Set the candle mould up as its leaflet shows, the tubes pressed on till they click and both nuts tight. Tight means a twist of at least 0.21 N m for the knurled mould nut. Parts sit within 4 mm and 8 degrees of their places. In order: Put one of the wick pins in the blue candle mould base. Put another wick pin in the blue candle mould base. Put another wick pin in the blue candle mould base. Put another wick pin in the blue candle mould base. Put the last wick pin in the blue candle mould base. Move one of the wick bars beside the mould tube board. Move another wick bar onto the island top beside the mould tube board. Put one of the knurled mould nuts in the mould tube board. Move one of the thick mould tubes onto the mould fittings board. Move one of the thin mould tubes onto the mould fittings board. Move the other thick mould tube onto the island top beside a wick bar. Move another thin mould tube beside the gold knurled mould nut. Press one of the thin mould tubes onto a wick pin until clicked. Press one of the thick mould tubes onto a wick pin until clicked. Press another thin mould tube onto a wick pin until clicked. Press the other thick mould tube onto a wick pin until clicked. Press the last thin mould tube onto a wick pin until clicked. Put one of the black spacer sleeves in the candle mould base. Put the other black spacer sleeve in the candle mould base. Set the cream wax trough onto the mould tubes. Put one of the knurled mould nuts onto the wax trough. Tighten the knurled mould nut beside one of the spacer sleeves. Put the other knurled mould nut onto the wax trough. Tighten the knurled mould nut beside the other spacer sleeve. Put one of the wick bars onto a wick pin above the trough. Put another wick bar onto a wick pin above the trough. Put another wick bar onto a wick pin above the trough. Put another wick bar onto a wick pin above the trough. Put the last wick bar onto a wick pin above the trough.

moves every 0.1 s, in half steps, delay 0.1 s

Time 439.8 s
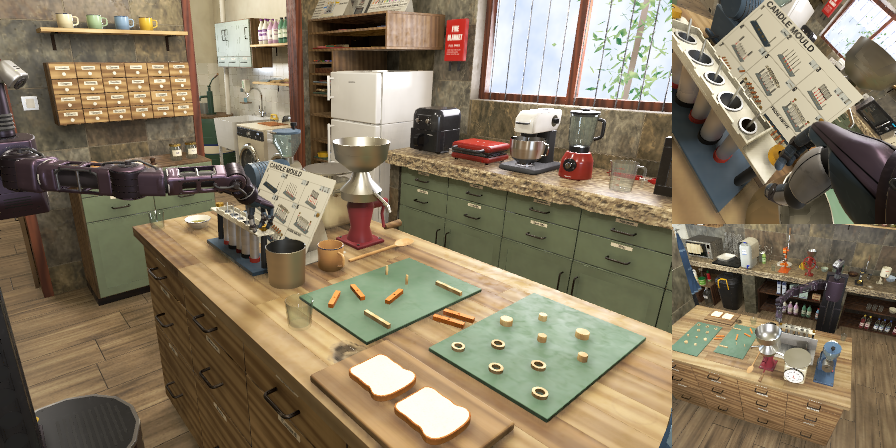C519 R441616586501600501557499582022t512517605i517543600m503561605r492534555l482533550e366570550

R496516532
Ri505551503m503498500
Ri507552503m504499500
R496510534m504501501
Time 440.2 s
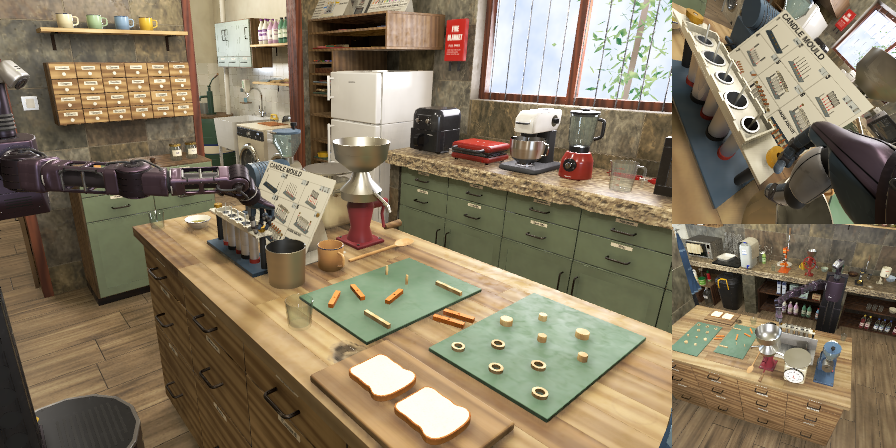C519 R441616586501600500550499587018t512517605i517538599m505557604r492534555l482533550e367570556

Ri507552503m503502501
hold
Rm503503502
Ri506552504m503504502
Rm503505502
Rm502505502
Ri505553504m502506502
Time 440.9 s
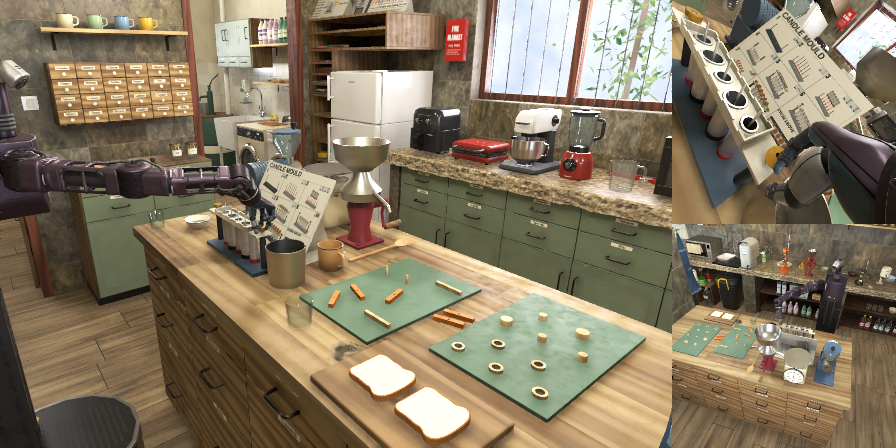C519 R442616586501600500550500587018t512517605i517538599m506558604r492534555l482533550e367570556

Rt500506500i505537508m501500502
Rt500508500i504515508m500497501
Rt500508500i503511506m500495500
Rt500506500i503510506m500495500
Rt500506500i503511508m500497501
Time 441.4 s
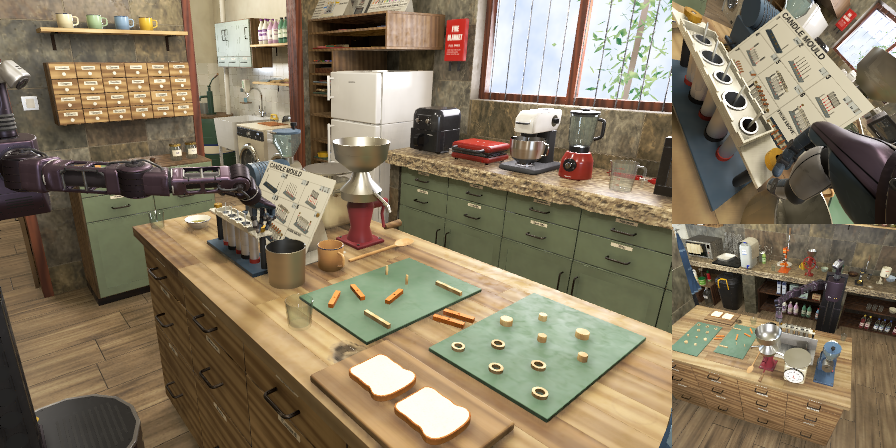C519 R442617588501600500549500587004t512524605i517531597m505551604r492534555l482533550e367570556

Rt501507500i504512509m501498502
Rt501509499i504512508m501498501
Rt501512499m501497501
Rt502513499m501496501
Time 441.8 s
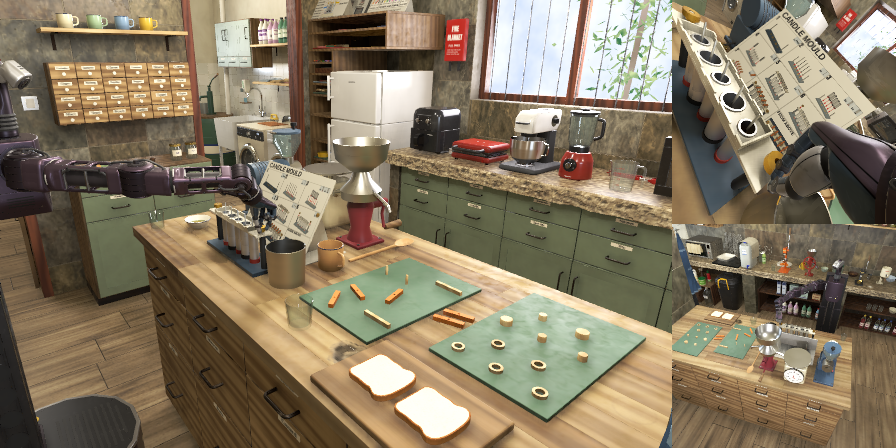C519 R442617588501600500549500587003t511523606i516528599m504549605r492534555l482533550e367570557

R488512533500510504500t502513498
R485520549502524506500t503512498i504514506m501495500
R485520551502536506500t503512498m501498499
R486518547502538504500t505517497i505515507m500498499r500500499l500500499e498496470
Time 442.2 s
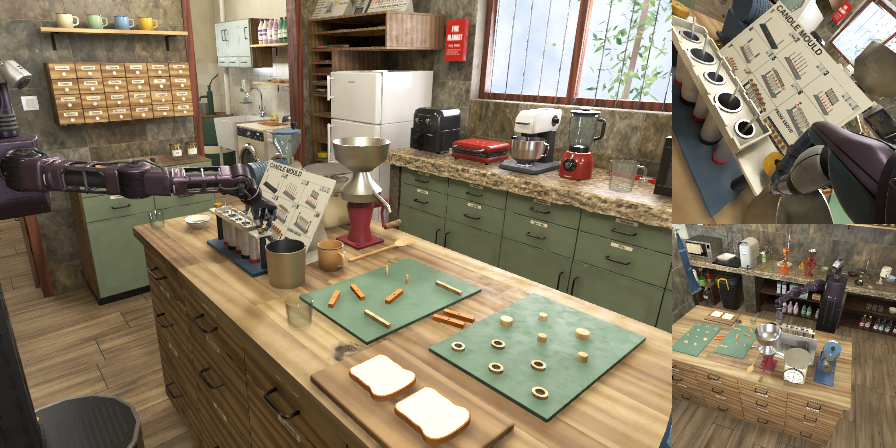C519 R443617589501600500556500583000t508523607i515526597m505546606r492534555l482533550e367570554

R486516545500538502500t505517497i506516508r500500498l500500498
R486516543500536502500i506517509l500500498
R486516543502526502500i507518509m501500500r500500498l500500498
Rt507512498r500500498l500500498
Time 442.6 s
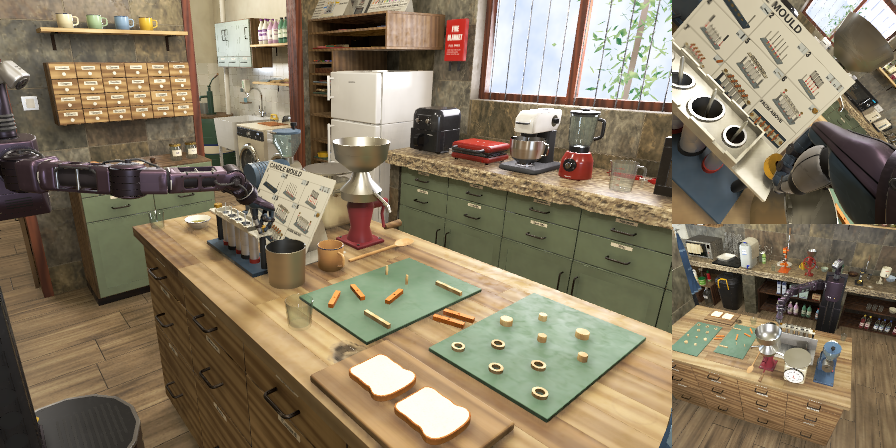C519 R442617589500600499577500564000t504527606i514524594m504544604r492534554l482533548e366568547

Rt507513498i507516510m501499500
Rt508522493i505512509m501494498
Rt510531487i504508507m500490495r500501498l500501499
R499502512498500500500t511530486i504508507m500490495r500500498l501501498 B500500500
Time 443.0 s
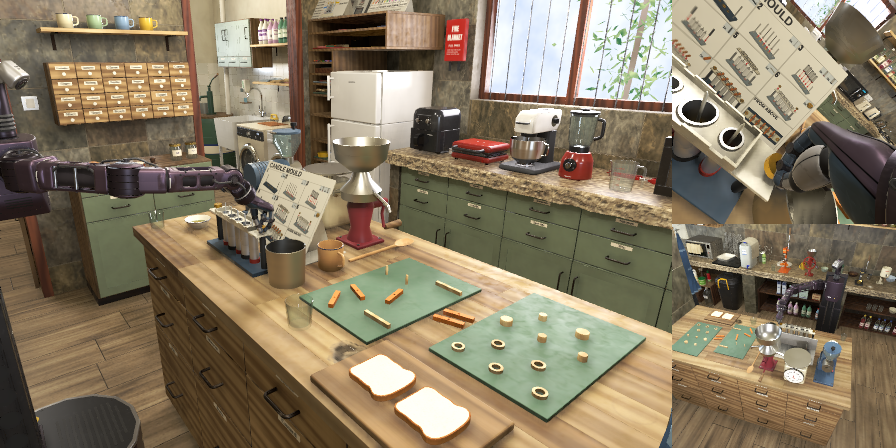C519 R442617589500600500581500559000t504532605i514525594m504545604r492534552l482533546e365567546

Rr500500498
Rr500500498l500501498
Ri504508507
R500500502500500500500r500501498 B500500500
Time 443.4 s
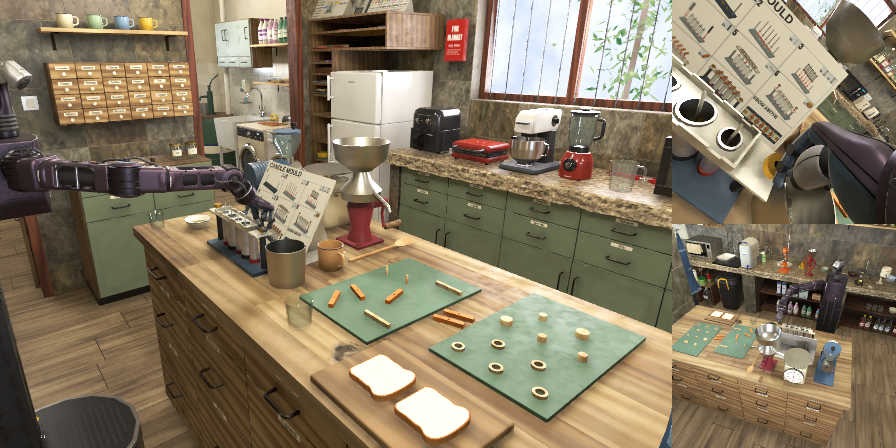C519 R442617589501600499581500558000t502541601i513525594m504544604r492534549l482534544e365567545

Ri503507506l500500499
Rt512519490
Rt512517491i502506504r500501499
R500500502m500488493 B500500500
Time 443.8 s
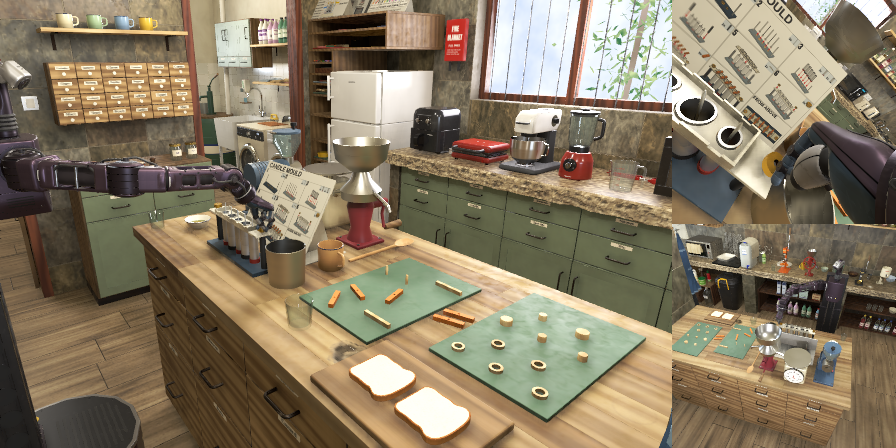C519 R442617588501600499581500558000t503544600i516525596m504547606r492535548l482535543e365567545

Rt512515491
Ri503506504
Rm500487494
Rt511513491i504506504
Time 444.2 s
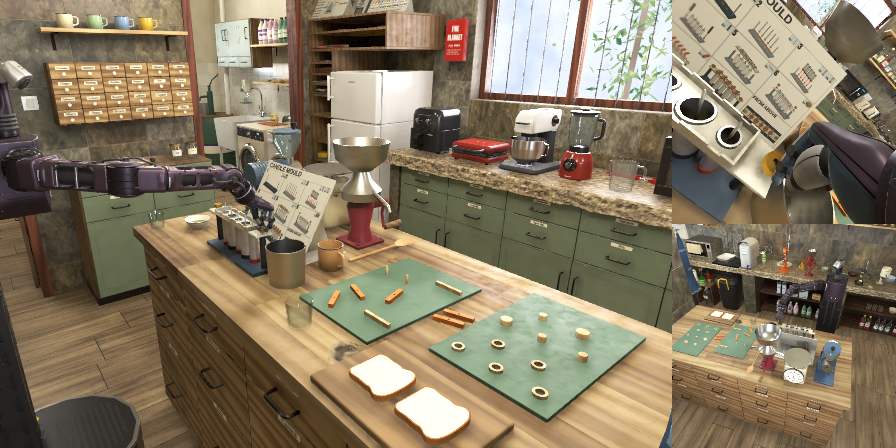C519 R442617588501600499581500558000t504545599i514526597m505549606r492536547l482535543e365567544

Rt510507494i504510505m500492496r500500501l500500501
Rt508489501i506520508m500503499r500498503
R500502506t505473504i507530509m500513502r500498505l500499504
Rt504469505i506534509m500516502
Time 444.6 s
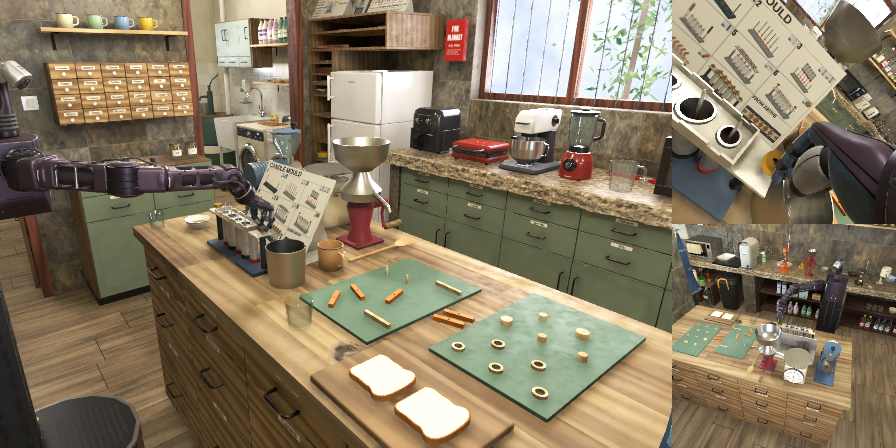C519 R442617588501600499581500558000t507542597i516528597m506550606r492535549l481535544e365567544

Rt505474504i505534508m500512501
Rt505486501i504536508m500504499r500500502
Rt503497501i504539509r500500504l501499503
Ri503546508m500499499
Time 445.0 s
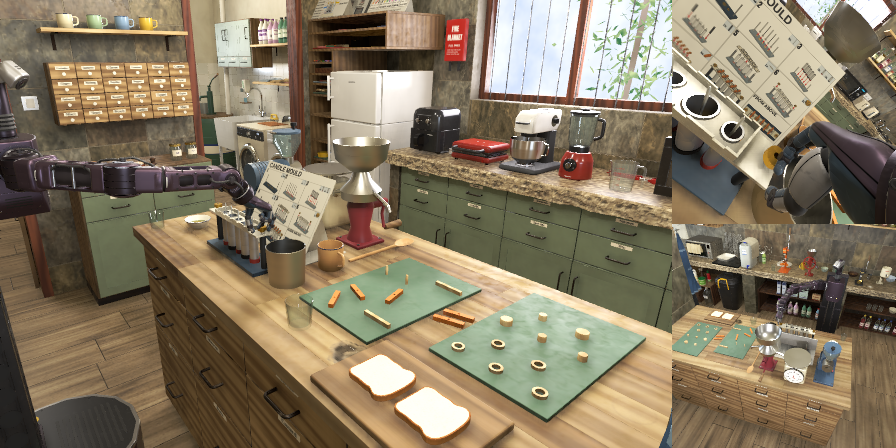C519 R441617586501600499581500558024t512514602i517537596m506564607r492534553l482534547e365567543

R504512534502486502500t500502501i502548506
R497520558504468504500i502548505m500499499l500500501
R497526564502454504500t500502501i502547505
R497526556500448504500i501549506
